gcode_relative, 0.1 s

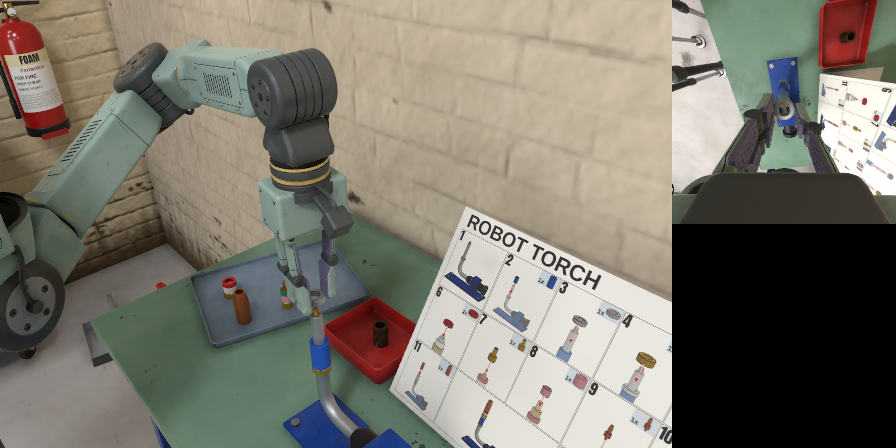R 439 -305 252, 0 0 -100, 89 -45 0, 26. Base. Camera -3 -650 673, 71 49 -51, 53 -84 -7

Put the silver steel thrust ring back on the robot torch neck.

G91 G1 X0.4 Y0.3 Z-3.8 A0.4 B-0.1 C0.2 S16.9
